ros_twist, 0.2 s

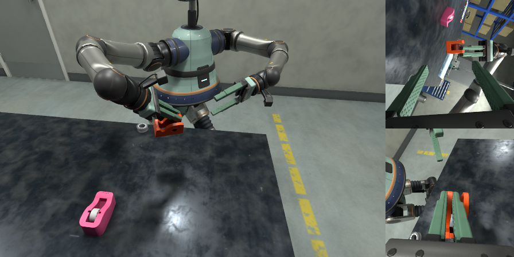R 436 -368 184, -2 75 -67, 83 -36 -42, 8. L 451 -220 173, -15 -96 -23, 37 -27 89, 80. Camera 890 -677 554, -62 50 -61, 62 78 2

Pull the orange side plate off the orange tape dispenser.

right_twist: {linear: {x: -0.049, y: 0.230, z: 0.030}, angular: {x: 0.61, y: -0.23, z: 0.73}}
right_gripper: {position: 0.000}
left_twist: {linear: {x: 0.000, y: 0.000, z: 0.000}, angular: {x: 0.00, y: 0.00, z: 0.00}}
left_gripper: {position: 0.080}
